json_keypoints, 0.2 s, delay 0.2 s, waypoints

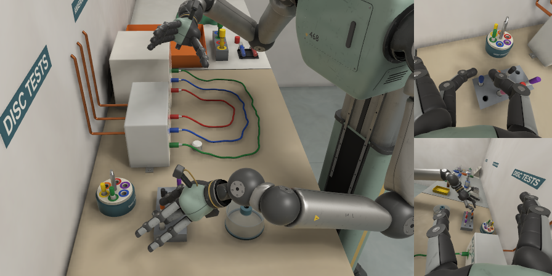R 422 -238 340, 51 86 -7, 79 -44 43, 126, tips 0 -75 145, 23 74 147, 0 74 147, -23 74 147. L 596 52 104, 59 -58 -56, -70 -71 -1, 20, tips 0 20 145, 23 -103 129, 0 -19 146, -23 -103 129. Base. Camera 778 644 790, -35 -70 -62, -90 44 2
{"right": {"points": [360.4, -340.7, 348.1, 363.9, -205.9, 308.6, 479.6, -270.0, 370.8], "thumb": [0.0, -75.3, 145.1], "index": [23.0, 73.6, 146.7], "middle": [0.0, 73.6, 146.7], "ring": [-23.0, 73.6, 146.7]}, "left": {"points": [525.0, 120.8, 171.0, 582.0, 37.1, 103.5, 610.3, 66.0, 103.8], "thumb": [0.0, 19.6, 144.5], "index": [23.0, -102.6, 129.3], "middle": [0.0, -18.6, 146.3], "ring": [-23.0, -102.6, 129.2]}, "base": [0.0, 0.0, 0.000]}

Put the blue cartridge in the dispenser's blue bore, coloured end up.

{"right": {"points": [360.6, -340.9, 348.0, 364.1, -206.2, 308.4, 479.8, -270.1, 370.7]}, "left": {"points": [523.8, 124.2, 155.2, 581.1, 40.7, 87.9, 608.6, 68.4, 88.2], "thumb": [0.0, 18.2, 144.5], "index": [23.0, -102.2, 129.6], "middle": [0.0, -18.1, 146.2], "ring": [-23.0, -102.2, 129.6]}, "base": [0.1, -0.1, 0.000]}
